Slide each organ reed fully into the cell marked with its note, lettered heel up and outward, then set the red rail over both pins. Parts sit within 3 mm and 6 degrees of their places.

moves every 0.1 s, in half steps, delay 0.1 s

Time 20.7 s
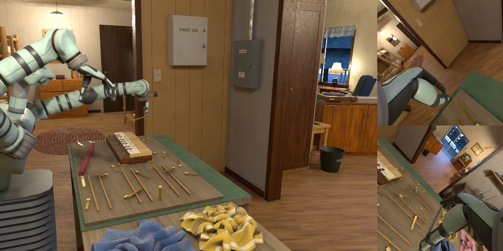C513 R425542495500600500591500541081t513490603i518589604m503590605e354538448 L437593694512599503520501402003t513473605i514453606m505462553e364560650

L472492482500530500500
L460486472498546498500
L453484462498558498500
L450484458498564500500
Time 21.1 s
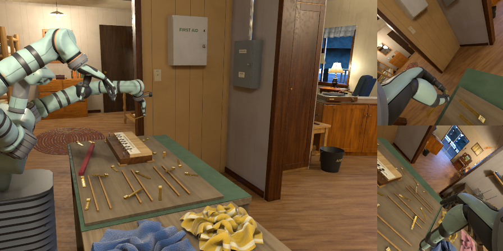C513 R425542495500600500591500541081t513490603i518589604m503590605e354538448 L432592690513599500495501400003t513473605i514453606m505462553e346551668

L450484458498566500500
L450486458498568500500
L450490458498568500500
L450492458498568500500
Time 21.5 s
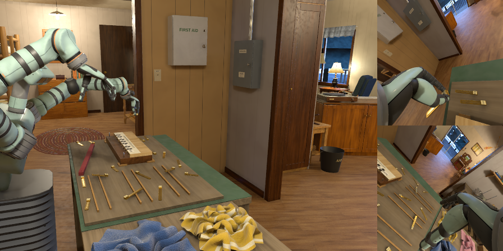C513 R425542495500600500591500541081t513490603i518589604m503590605e354538448 L423590681513599495453501412003t513473605i514453606m505462553e332551677

L452492458498568500500
L452492458496568499500
L452494458496568499500e449510516
L452496458498568502500
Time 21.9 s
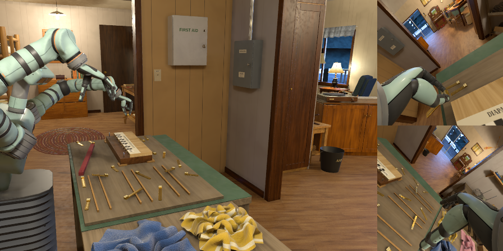C513 R425542495500600500591500541081t513490603i518589604m503590605e355538448 L411589671508599487413501451003t513473605i514453606m505462553e313554685

L452496456498570502500
L452500456498570500500
L452500456498568500500
L452502454498568502500t502491498
